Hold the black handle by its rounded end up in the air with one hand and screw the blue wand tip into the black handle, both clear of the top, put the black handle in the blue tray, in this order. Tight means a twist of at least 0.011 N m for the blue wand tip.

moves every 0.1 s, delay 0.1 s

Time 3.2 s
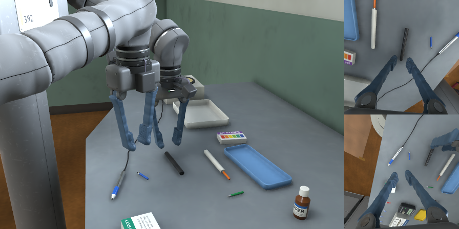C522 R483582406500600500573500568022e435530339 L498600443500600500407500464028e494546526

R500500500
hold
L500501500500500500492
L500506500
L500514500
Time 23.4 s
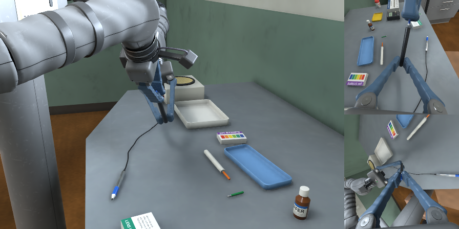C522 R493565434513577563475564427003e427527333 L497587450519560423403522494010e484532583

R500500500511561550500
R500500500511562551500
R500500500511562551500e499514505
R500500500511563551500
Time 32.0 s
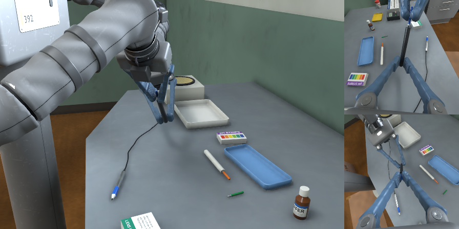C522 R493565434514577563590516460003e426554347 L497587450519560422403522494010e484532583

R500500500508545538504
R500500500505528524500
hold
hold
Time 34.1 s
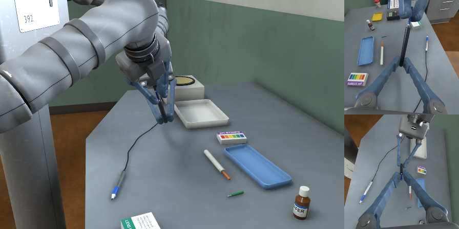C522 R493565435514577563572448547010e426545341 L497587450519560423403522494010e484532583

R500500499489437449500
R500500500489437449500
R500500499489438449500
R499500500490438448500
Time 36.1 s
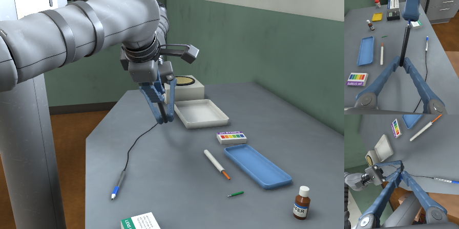C522 R493565434513576563484565425003e427526333 L497587450519560423403522494010e484532583

R500500500510558548500e499512504
R500500500510561550500
R500500500511562551500
R500500500511562552500
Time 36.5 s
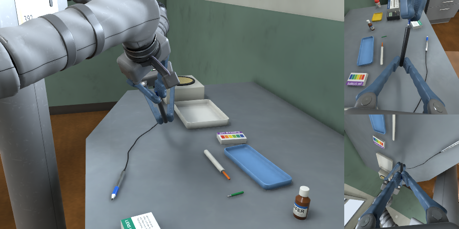C522 R493565435513577563423548458003e427529334 L497587450519560423403522494010e484532583

R500500500512562552500
R500500500512562552500
R500500500511562551500
R500500500511562552500
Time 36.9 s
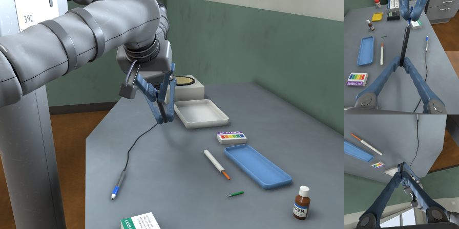C522 R493565435513576563406490532003e426533336 L497587450519560423403522494010e484532583

R500500500511562552500
R500499500511563552500
R499500500511563552500
R499500500511562551500
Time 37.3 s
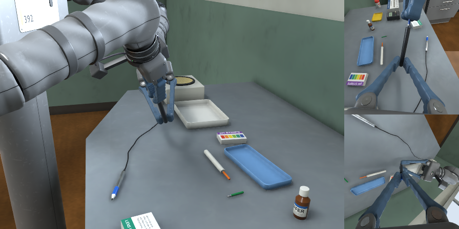C522 R493565435513576563465444575003e426537337 L497587450519560423403522494010e484532583

R499500500511562551500
R500500500511562552500
R500500500512562552500e500519510
R500500500512562552500e500520512
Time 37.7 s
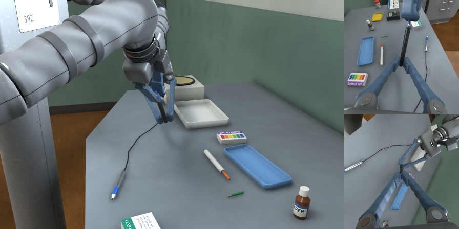C522 R493565435514576563550440562003e426542340 L496587451519560422403522494010e484532583

R500500500511562552500e500521512
R500499500511562552500
R500500500511563552500
R500499500511563552500
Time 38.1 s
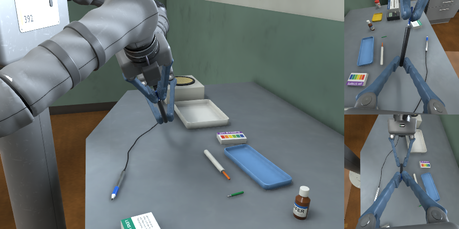C522 R493565434514577563598480503003e426548344 L497587450519560422403522494010e484532583

R500500500511562552500
R500500500512562552500
R500500500511559549510
R500500500508545537504
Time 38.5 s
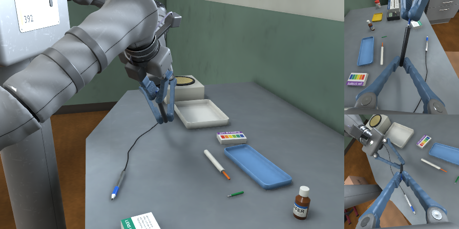C522 R493565434513577563573535442003e426555348 L497587450519560422403522494010e484532583

R500499500505528523500
R500499500503514512500
hold
hold
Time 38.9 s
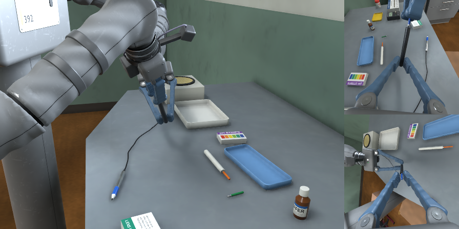C522 R493565434513577563548550428010e426557350 L497587451519560423403522494010e484532583

hold
hold
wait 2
R500500500496481484500
R500500500493462468500
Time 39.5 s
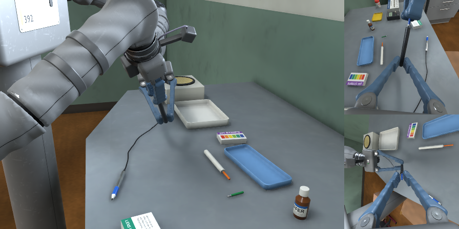C522 R493565435513577563552549430010e426557350 L497587450519560423403522494010e484532583

R500500500491447456500
R499500500490441451500e498482485
R500500500490439450500
R500500500489438449500
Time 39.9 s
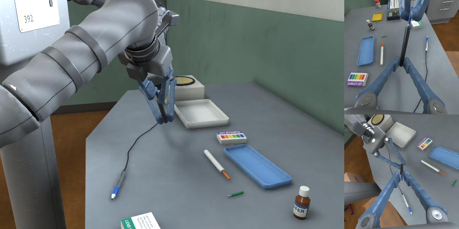C522 R493565435513577563596505474010e426551345 L497587450519560423403522494010e484532583

R500500500489438448500
R500500499489437448500
R500500499489437448500
R500500499489437448500
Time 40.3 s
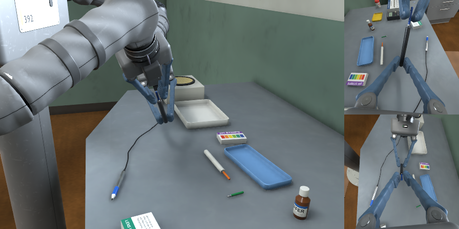C522 R493565435513577563584458533010e426546342 L497587450519560423403522494010e484532583

R500500500489438449500
R500500500489438449500
R500500500489438449500
R500500500489437448500
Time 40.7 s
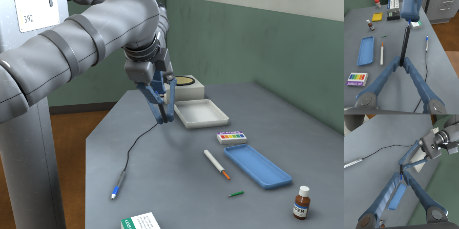C522 R493565435513577563502437577010e426539338 L497587450519560423403522494010e484532583

R500500500490437448500
R500500500490437448500
R500500499489437449500
R500499500489438449500
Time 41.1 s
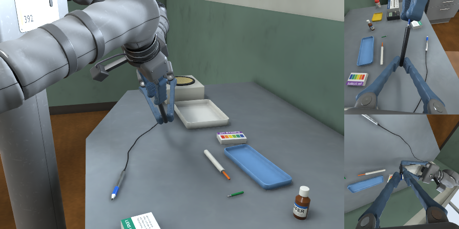C522 R493565434513576563424467556010e426534336 L497587450519560423403522494010e484532583

R500500500489438449500
R500500500489437448500
R500500500489437448500
R500500500489437448500
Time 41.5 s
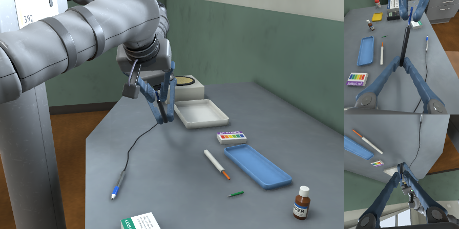C522 R493565434513577563403523493010e427530335 L497587450519560423403522494010e484532583

R500500500489437449500
R500500500489437449500
R500500500489438449500
R500500500490440451490
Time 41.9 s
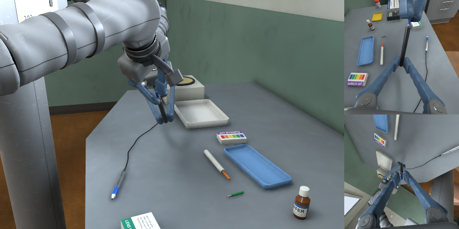C522 R493565435513577563445558440010e427528334 L497587450519560423403522494010e484532583

R500500500492455463500
R500500499495475479500
R500500499501505504500
R500500499506531526500
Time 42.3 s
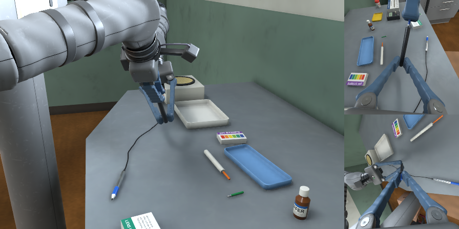C522 R493565435513577563498564423003e427526333 L497587450519560422403522494010e484532583

R500500500509549541500
R500499500510558548500
R500499500510561550500
R500499500511562551500e499513504
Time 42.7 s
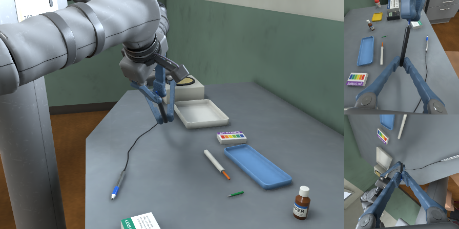C522 R493565435513577563431553450003e427528334 L497587450519560423403522494010e484532583

R500500500511562551500
R500500500511562551500
R500500499511562552500
R500500499511563552500
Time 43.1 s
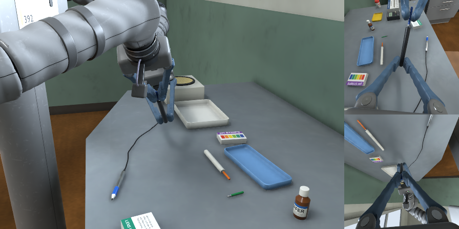C522 R493565435513577563401505515003e427532335 L496587450519560423403522494010e484532583

R500500499511563552500
R499499500511563551500
R499499500511562551500
R499499500511562551500
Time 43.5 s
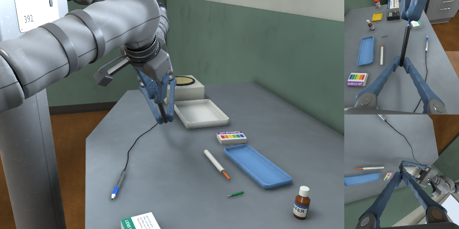C522 R493565434513577563436458564003e426535336 L496587450519560423403522494010e484532583

R500500500511562552500
R500500500511563552500
R500500500511563552500
R500499500511563552500e499519510
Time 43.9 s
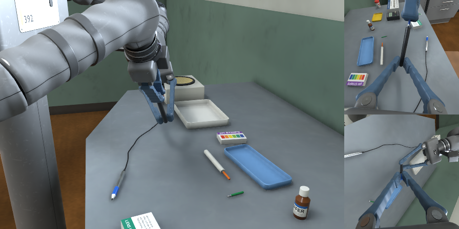C522 R493565435514577563529436571003e426540339 L497587450519560422403522494010e484532583

R500499500512562552500
R500500500512562551500
R500500500511562551500
R500500499511562552500
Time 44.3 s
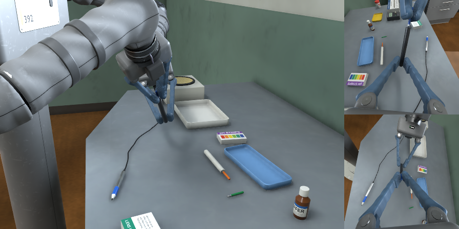C522 R493565435514576563587461529003e426545341 L497587450519560422403522494010e484532583

R500499500511562552500
R500499499511563552500
R500499500511563552500
R500499500511560549510
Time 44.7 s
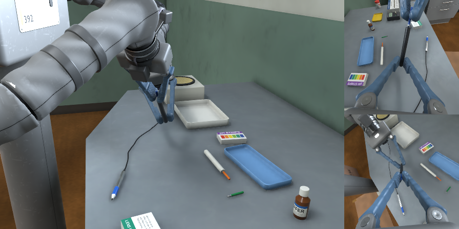C522 R493565434513577562586522454003e426552346 L497587450519560422403522494010e484532583

R500500500509545537504
R500500500506528523500
hold
R499500500501505505500
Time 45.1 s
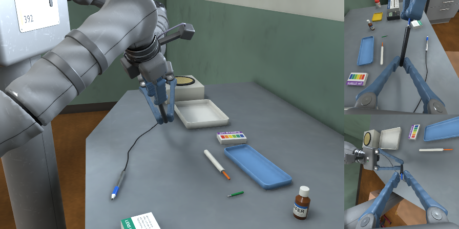C522 R493565434514576563552549430010e426556349 L497587451519560423403522494010e484532583

R500500500500502502500
hold
R500500500
hold
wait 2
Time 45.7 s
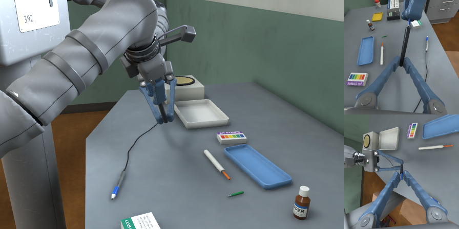C522 R493565434513577563548550428010e426556350 L497587450519560423403522494010e484532583

R500500500497482485500
R500500500494464471500e500490491
R500500500491451460500
R500500500490445455500
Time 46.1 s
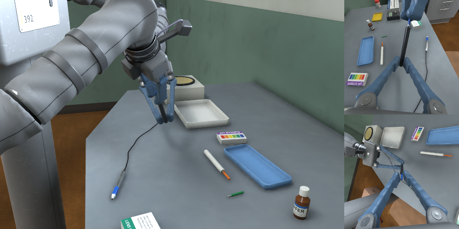C522 R493565434513577563577532445010e426554348 L497587450519560423403522494010e484532583

R500500500490443453500
R500500500490442453500
R500500500490442453500
R500500499490442452500
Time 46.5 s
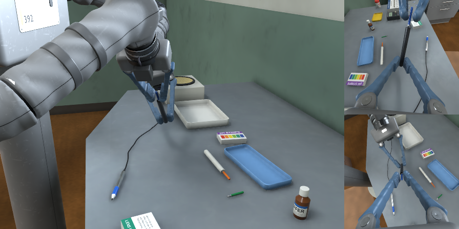C522 R493565435513577563599488494010e426549344 L497587450519560423403522494010e484532583

R499500500490442452500
R499500500490442452500
R500500500490442452500
R500500499490442453500
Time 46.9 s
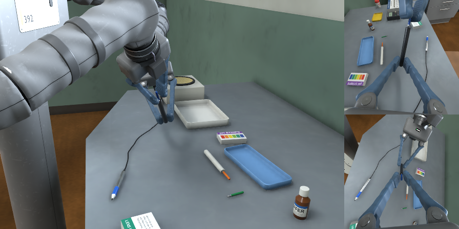C522 R493565435513577563565445553010e426543340 L497587450519560423403522494010e484532583

R500499499490442453500
R500500500490442452500
R500500500490441452500
R500500500490441452500
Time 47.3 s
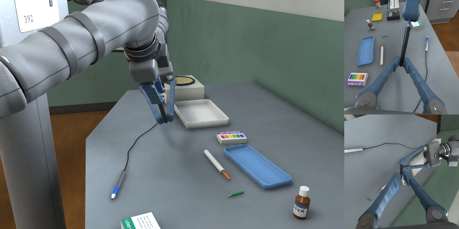C522 R493565434513577563489438578010e426538338 L497587450519560423403522494010e484532583

R501500500490442452500
R500500500490442452500
R500500500490442452500
R500499500490442452500
